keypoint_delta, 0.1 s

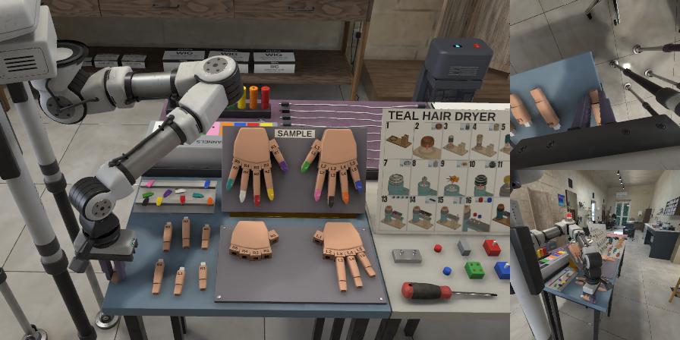R -288 791 597, 1 100 0, -100 1 5, 15. Base. Camera 1665, 1 64 77, 100 -2 0

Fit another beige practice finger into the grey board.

R501486501484500500514500499 B500500500
